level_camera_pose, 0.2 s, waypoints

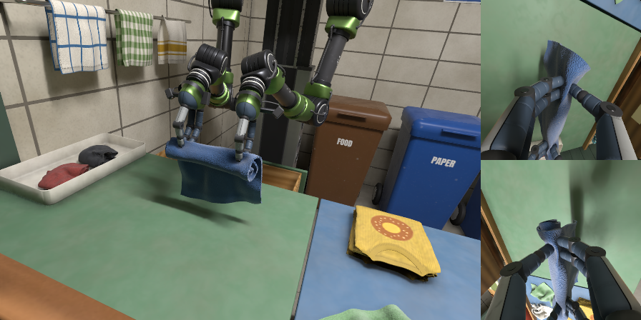R -121 269 662, -11 95 -29, 34 31 89, 6, tips 0 -19 146, 12 3 147, -12 5 147. L 24 270 605, -7 95 -30, -22 -31 -93, 7, tips 0 19 145, 12 -4 147, -12 -5 147. Base. Camera 1273, 4 43 90, 100 -8 0
R470567416489595471534531589006t500500500i500500500m500500500 L506568401493595470478469407007t500500500i500500500m500500500 B500500500

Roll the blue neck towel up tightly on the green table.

R470567416489595472535530589001t500512496i500489495m500491496 L506568401493595470478469407000t500488496i500509496m500509496
